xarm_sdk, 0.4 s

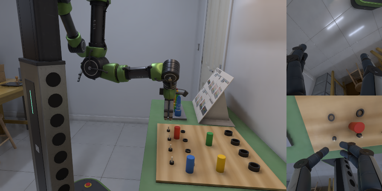R 282 -435 92, 0 0 -100, -79 -61 0, 25, tips 0 -22 145, 12 21 147, -12 21 146. L 442 593 98, 0 0 -100, -100 0 0, 126, tips 0 75 145, 12 -74 147, -12 -74 147. Base. Camera -451 -983 433, 69 68 -26, 70 -71 2
right.set_servo_cartesian([282.3, -435.0, 91.8, -179.7, -0.1, -52.5])
right.set_gripper_position(171)
right.move_thumb(0.0, -21.6, 144.9)
right.move_index(11.5, 20.8, 146.7)
right.move_middle(-11.5, 20.9, 146.4)
left.set_servo_cartesian([442.2, 593.2, 98.1, 179.9, -0.1, -90.0])
left.set_gripper_position(850)
left.move_thumb(0.0, 75.2, 145.4)
left.move_index(11.5, -74.1, 146.5)
left.move_middle(-11.5, -74.1, 146.5)
base.move(0.0, 0.0, 0.0)

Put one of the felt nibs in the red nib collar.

right.set_servo_cartesian([281.7, -435.4, 72.6, -180.0, 0.0, -52.5])
right.set_gripper_position(115)
right.move_thumb(0.0, -17.6, 145.0)
right.move_index(11.5, 15.8, 146.7)
right.move_middle(-11.5, 16.9, 146.4)
left.set_servo_cartesian([441.9, 593.5, 98.0, 179.9, 0.0, -90.0])
base.move(0.0, 0.1, 0.0)
